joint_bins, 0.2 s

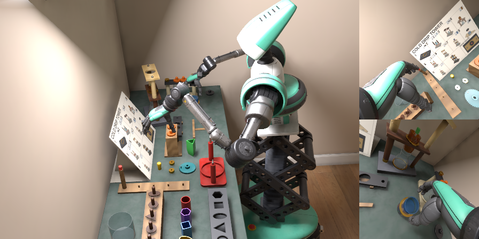R joints 38 74 -39 132 40 -78 67, 455 -272 129, 0 -1 -100, 97 -24 0, 73, tips 15 3 125, 24 91 126, 6 91 125, -10 40 66, -22 39 59. L joints 35 68 4 117 68 -94 24, 471 371 308, 0 0 -100, -100 0 0, 96, tips 15 12 123, 21 -106 124, 4 -106 125, -12 -107 122, -28 -104 102. Torso joints 231. Base. Camera 44 1656 1226, 21 -81 -54, -98 -21 -8

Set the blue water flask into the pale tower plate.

122 126 124 125 120 134 130 195 128 128 128 128 128 128 128 128 128 128 128 128 128 128 128 128 128 128 128 128 128 128 255 128 128 128 128 128 128 128 128 128 128 128 128 128 128 128 128 128 128 128
